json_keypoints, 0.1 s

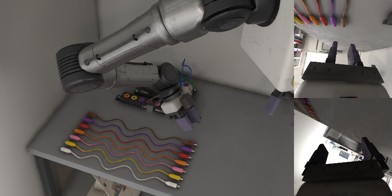R 126 -67 983, -36 61 -71, -31 -79 -52, 94. L 234 178 929, -49 -41 -77, 63 -77 1, 31. Base. Camera -582 568 1827, 71 -22 -66, -29 -96 0
{"right": {"points": [168.8, -140.2, 1068.1, 143.8, -21.9, 1013.0, 108.2, -112.1, 953.2]}, "left": {"points": [293.1, 227.0, 1020.9, 250.1, 158.3, 928.8, 217.9, 197.8, 928.4]}, "base": [0.0, 0.0, 0.000]}

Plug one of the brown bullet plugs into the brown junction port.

{"right": {"points": [168.8, -140.2, 1068.0, 143.8, -21.9, 1013.0, 108.2, -112.2, 953.2]}, "left": {"points": [287.1, 243.2, 994.1, 251.0, 161.9, 909.6, 212.6, 195.3, 909.2]}}
